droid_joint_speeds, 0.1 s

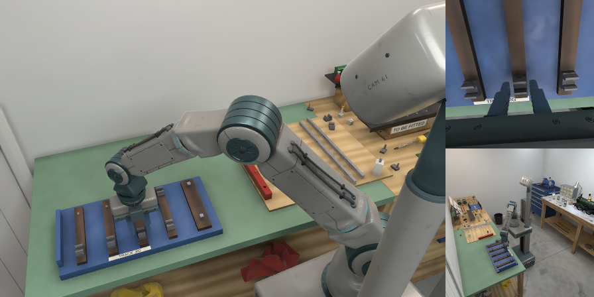R joints -60 39 -14 90 11 52 46, 423 432 60, 0 0 -100, -7 -100 0, 30. Torso joints 508. Camera -251 472 846, 72 -30 -63, -40 -92 -1

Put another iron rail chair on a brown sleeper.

[0.18, -0.34, -0.09, 0.42, -0.05, -0.13, -0.16, 0.73, -0.001]
